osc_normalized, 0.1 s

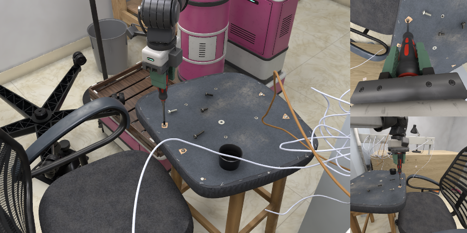R 547 453 828, 0 -1 -100, -95 -30 1, 30. Camera 1015 1031 1399, -48 -55 -69, -75 67 -1

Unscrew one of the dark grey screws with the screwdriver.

[0.000, 0.000, 0.000, 0.008, -0.007, 0.339, 1.00]
